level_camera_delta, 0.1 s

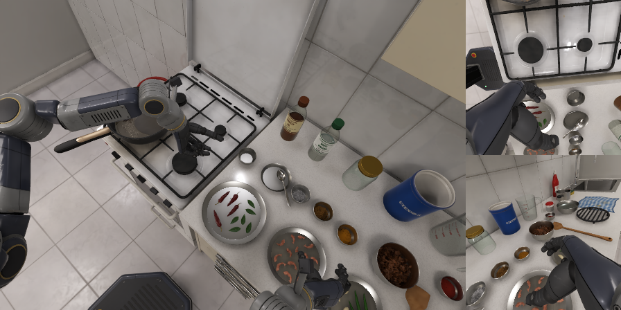R 273 673 77, 24 71 66, 94 0 -35, 84, tips 15 -3 125, 24 96 125, 6 96 125, -10 40 66, -22 39 59. L -12 657 405, 89 43 -12, 43 -90 -5, 73, tips 15 -3 124, 24 -90 125, 6 -91 125, -10 -40 66, -22 -39 59. Camera 815, 7 87 49, 100 -8 0

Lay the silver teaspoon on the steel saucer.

done
